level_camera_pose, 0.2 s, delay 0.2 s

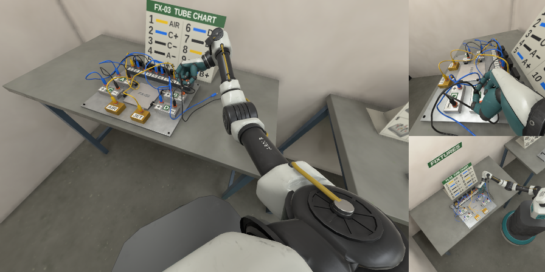R -75 391 525, -40 67 -63, -84 0 54, 2, tips 17 35 107, 18 58 108, 7 45 63, -10 43 56, -22 42 51. Base. Head -27 48. Camera 486, 6 84 55, 100 -8 0
R481598381460567437416500554002t500500500i500500500m500500500r500500500l500500500 B500500500 E500500

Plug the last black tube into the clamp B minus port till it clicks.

R481603381460567438416500554000t501509495i501492495l501500500
